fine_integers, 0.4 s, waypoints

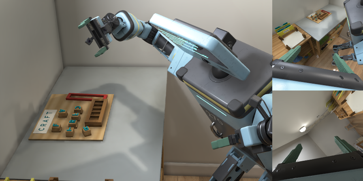R 487 -340 449, 70 71 3, -31 35 -88, 110. L 352 310 330, 18 -76 -62, -97 -3 -24, 110. Base. Camera 1004 1006 993, -41 -78 -47, -88 48 -4
48696,-33977,44893,-12408,9125,-2295,11000,35165,31001,32991,16932,-18394,10495,11000,0,0,0

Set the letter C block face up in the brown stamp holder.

48588,-36927,37156,-18856,9025,-6031,11000,35196,31000,33086,16932,-18402,10509,11000,4,-13,1
